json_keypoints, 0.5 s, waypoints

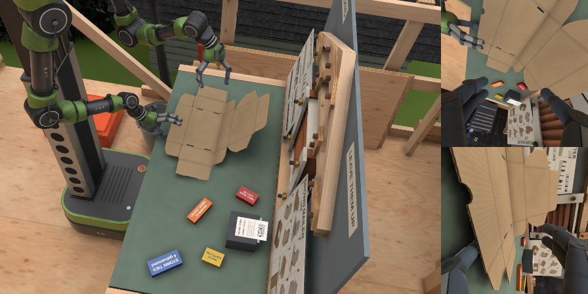R 417 -70 84, 96 0 -26, 26 0 96, 90, tips 0 -54 146, 12 53 147, -12 53 147. L 559 7 319, 12 -44 -89, 91 42 -8, 86, tips 0 52 145, 12 -51 146, -12 -51 147. Base. Camera 703 -1162 1472, -5 60 -80, 98 16 6
{"right": {"points": [300.8, -70.1, 115.3, 402.0, -70.0, 30.5, 431.1, -70.1, 136.5], "thumb": [0.0, -54.0, 145.9], "index": [11.5, 53.1, 147.0], "middle": [-11.5, 52.9, 146.7]}, "left": {"points": [544.1, 60.1, 425.2, 607.0, 29.0, 314.4, 511.0, -15.3, 323.0], "thumb": [0.0, 52.4, 145.5], "index": [11.5, -50.7, 146.2], "middle": [-11.5, -51.0, 146.7]}, "base": [0.0, 0.0, 0.000]}

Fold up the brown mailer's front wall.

{"right": {"points": [299.8, -70.2, 114.8, 401.6, -70.6, 30.7, 429.9, -70.1, 137.1], "index": [11.5, 53.6, 146.8], "middle": [-11.5, 53.7, 146.5]}, "left": {"points": [515.4, 105.6, 342.2, 573.6, 47.9, 239.7, 525.2, -20.0, 305.4], "thumb": [0.0, 52.0, 145.2], "index": [11.5, -51.0, 146.2], "middle": [-11.5, -51.0, 146.2]}, "base": [-0.5, -0.5, 0.000]}
